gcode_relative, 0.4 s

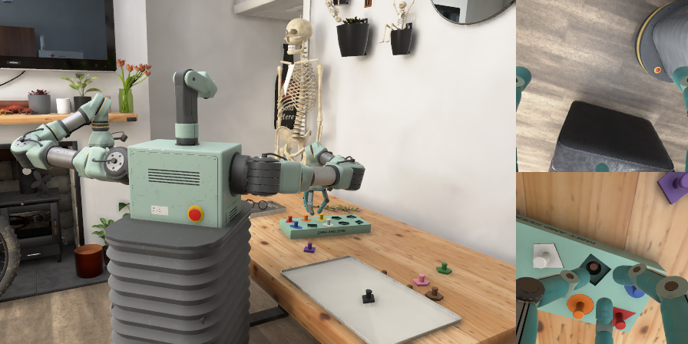R 574 -299 114, 0 0 -100, -33 94 -1, 29, tips 0 -22 147, 21 9 146, -18 14 146. L 277 458 286, 0 0 -100, 0 -100 0, 142, tips 0 82 147, 71 -41 147, -71 -41 147. Base. Camera -1037 -480 609, 95 25 -21, 25 -97 2

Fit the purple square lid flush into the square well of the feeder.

T1 G91 G1 X-1.5 Y-0.8 Z-1.7 A0.0 B0.0 C0.0 S32.2
T2 G91 G1 X0.3 Y0.0 Z-0.1
